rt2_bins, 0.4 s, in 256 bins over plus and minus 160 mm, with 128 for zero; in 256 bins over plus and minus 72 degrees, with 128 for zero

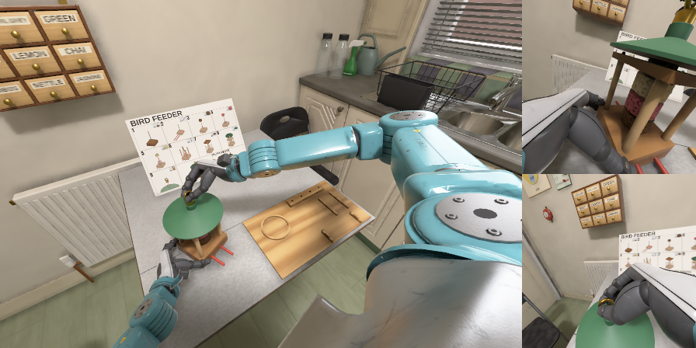R 525 -192 982, 17 77 -62, 98 -21 0, 5, tips 14 33 124, 20 49 124, 4 57 126. L 516 -151 776, 18 -82 -54, -98 -20 -1, 96, tips 15 16 121, 22 -108 123, 5 -106 126. Base. Head -45 41. Camera 129 -60 1368, 54 -54 -65, -70 -71 0

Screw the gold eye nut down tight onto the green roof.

0 129 127 129 128 127 101 255 128 132 126 128 127 127 128 128 128 128 128 128 128 128 128 9 128 128 128 128 128 128 128 128 128 128 128 128 128 128
